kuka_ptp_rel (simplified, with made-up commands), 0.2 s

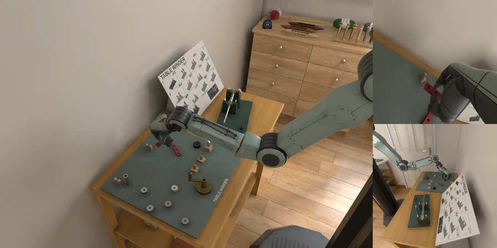R joints -1 27 80 -23 -73 23, 753 -60 62, -2 -15 -99, 91 -42 5, 4, tips 22 39 129, 24 71 131, 8 54 76, -13 52 67. Torso joints 673. Base. Camera 332 761 976, 26 -70 -66, -94 -34 -2

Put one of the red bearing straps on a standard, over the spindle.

PTP_REL {A1 2.99, A2 -2.09, A3 6.00, A4 -2.36, A5 -5.44, A6 2.72}
GRIP(0.0)
